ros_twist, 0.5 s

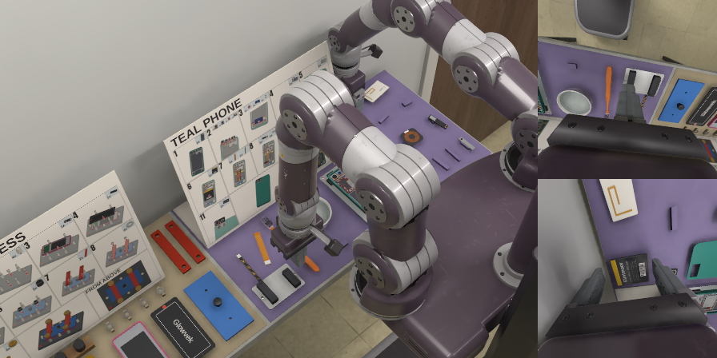R 562 -180 39, 0 1 -100, -100 -4 0, 83. L 284 199 92, 0 0 -100, 1 100 0, 0. Base. Camera -296 679 1401, 48 -35 -81, -63 -77 -4

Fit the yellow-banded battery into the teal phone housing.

right_twist: {linear: {x: -0.005, y: 0.018, z: -0.026}, angular: {x: 0.00, y: 0.02, z: 0.02}}
right_gripper: {position: 0.076}
left_twist: {linear: {x: 0.001, y: 0.000, z: 0.000}, angular: {x: 0.00, y: 0.00, z: 0.00}}
left_gripper: {position: 0.000}
cmd_vel: {linear: {x: 0.000, y: 0.000}, angular: {z: 0.000}}
